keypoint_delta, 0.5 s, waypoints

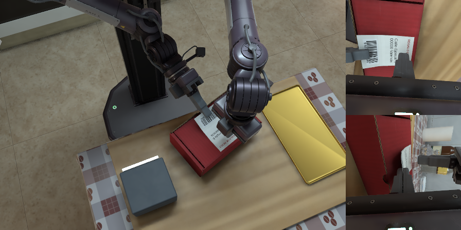R 87 731 333, 58 41 -71, 26 -91 -31, 0. L 142 713 269, 0 100 1, 63 1 -78, 0. Base. Camera 840, 0 91 41, 100 0 0

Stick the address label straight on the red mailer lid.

R501499500499505501499505500 L498528498500501499500501499 B500500500
